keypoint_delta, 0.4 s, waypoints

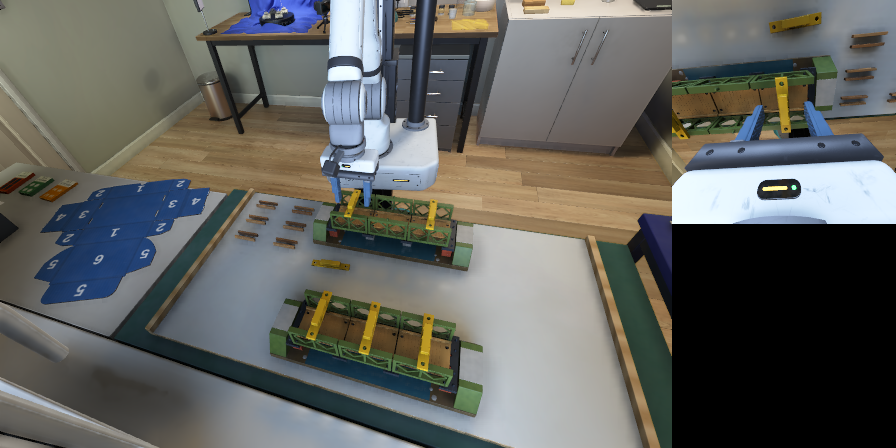R -8 471 536, 0 100 1, -95 0 30, 57. Camera 599, -7 72 70, 100 10 0

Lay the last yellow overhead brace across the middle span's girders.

R498489496504501499496501502
